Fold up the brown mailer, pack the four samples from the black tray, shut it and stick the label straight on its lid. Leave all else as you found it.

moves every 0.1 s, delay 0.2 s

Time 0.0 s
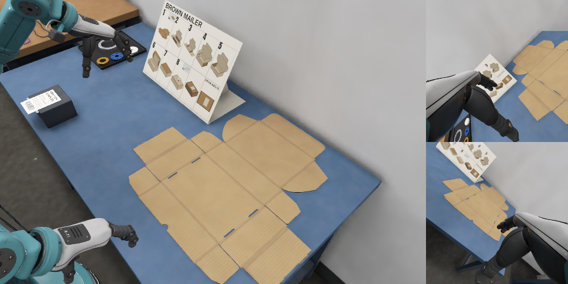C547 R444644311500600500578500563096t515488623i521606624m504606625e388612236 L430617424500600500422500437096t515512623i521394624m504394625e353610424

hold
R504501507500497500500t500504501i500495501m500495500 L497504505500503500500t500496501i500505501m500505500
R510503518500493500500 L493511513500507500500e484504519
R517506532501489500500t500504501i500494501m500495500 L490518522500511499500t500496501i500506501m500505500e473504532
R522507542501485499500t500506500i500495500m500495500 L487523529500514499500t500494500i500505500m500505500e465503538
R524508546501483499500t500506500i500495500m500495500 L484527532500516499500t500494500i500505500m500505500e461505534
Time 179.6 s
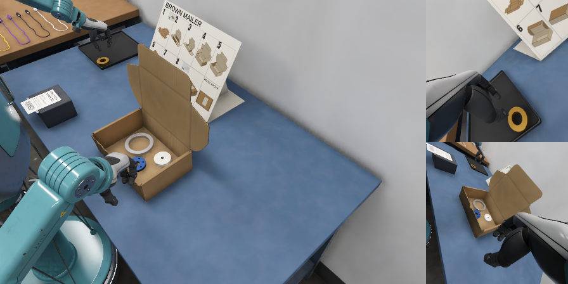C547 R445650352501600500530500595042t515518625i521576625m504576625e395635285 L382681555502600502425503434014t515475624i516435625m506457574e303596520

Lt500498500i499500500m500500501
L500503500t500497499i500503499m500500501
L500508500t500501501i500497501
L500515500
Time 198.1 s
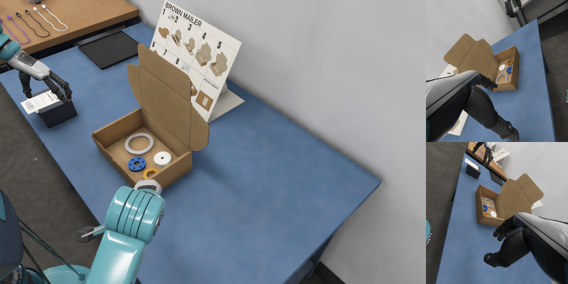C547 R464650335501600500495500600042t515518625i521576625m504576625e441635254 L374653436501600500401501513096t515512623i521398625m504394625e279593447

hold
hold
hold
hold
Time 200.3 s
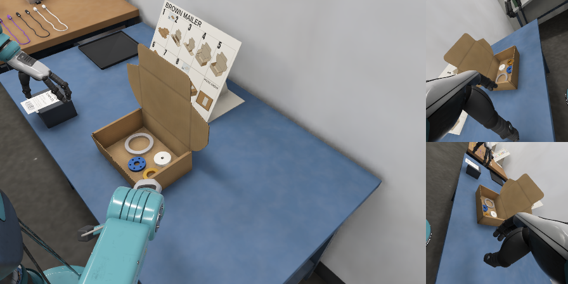C547 R464650335501600500495500600042t515518625i521576625m504576625e453591242 L374653437501600500401501513096t515512623i521398625m504394625e279593447

hold
hold
hold
hold
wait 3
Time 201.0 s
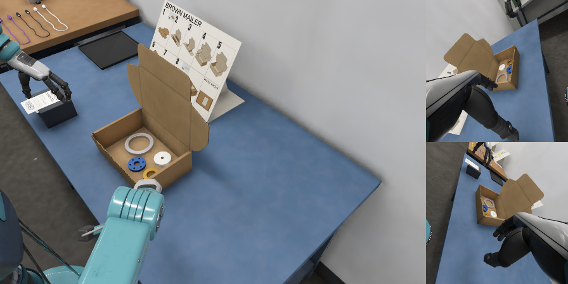C547 R464650335501600500495500600042t515518625i521576625m504576625e453590242 L374653437501600500401501513096t516512623i521396625m504394625e279593447

hold
hold
hold
hold
Li500497499
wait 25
Re497508498
Re497514499
Re496519499
Re495523499
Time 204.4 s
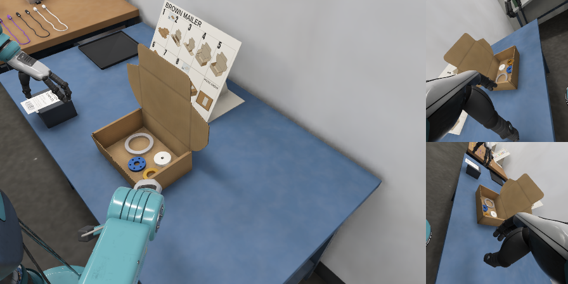C547 R464650335501600500495500600042t515518625i521576625m504576625e452593241 L374653437501600500401501513096t516512623i521396625m504394625e279593447

R500498503500501500500t500496500i500503500m500504500e497521501
R501492511501504500500t500494500i500505500m500505500e505505506
R503487518501507499500
R504481526502511499500
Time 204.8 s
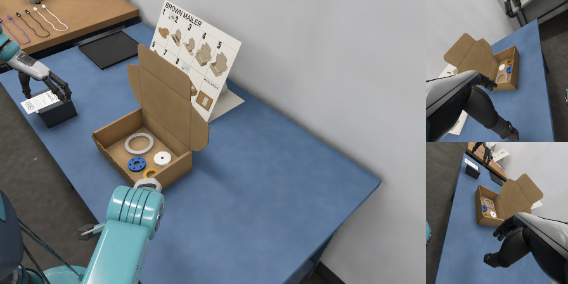C547 R464649337501600501497499600048t515515625i521578625m504579625e452600243 L374653437501600500401501513096t516512623i521396625m504394625e279593447

R505475535503514499500
R505471541503516499500
R505468544503517499500
R506467544504517498500
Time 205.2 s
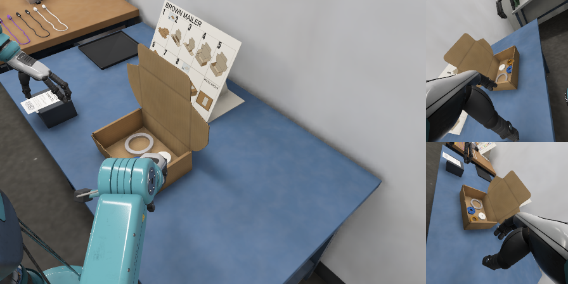C547 R466638353502600504519496598053t515513625i521581625m504581625e458613256 L374653437501600500401501513096t516512623i521396625m504394625e279593447

R506467544504517498500
R506468544504517498500
R505468544504517498500
R505468544503517498500
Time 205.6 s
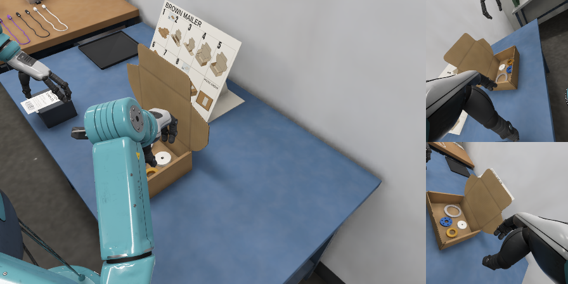C547 R469624371506600508542490590053t515513625i521581625m504581625e465619282 L374653437501600500401501513096t516512623i521396625m504394625e279593447

R505468543503517499500
R505469544504517499500
R505471545504516498500
R505477547503513498500
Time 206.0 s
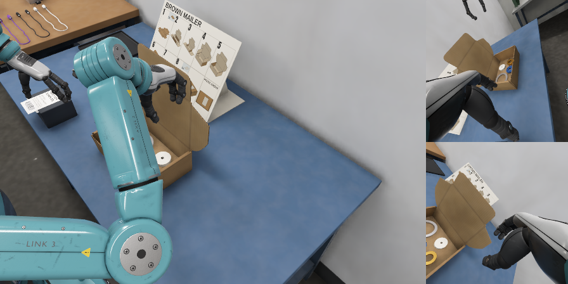C547 R471613388509599510561487578053t515513625i521581625m504581625e467613308 L374653437501600500401501513096t516512623i521396625m504394625e279593447

R506486550502510499500
R506495550502506499500
R506502547
R505506539
